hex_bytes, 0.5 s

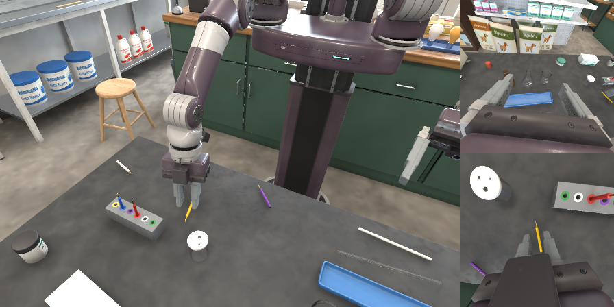R -97 502 417, -3 98 -20, -98 1 18, 27. L 317 293 265, -54 49 -68, -77 4 64, 94. Camera 542, 1 65 76, 100 -1 0

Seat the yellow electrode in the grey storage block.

7C88058C0800800800D94800801801800800800000
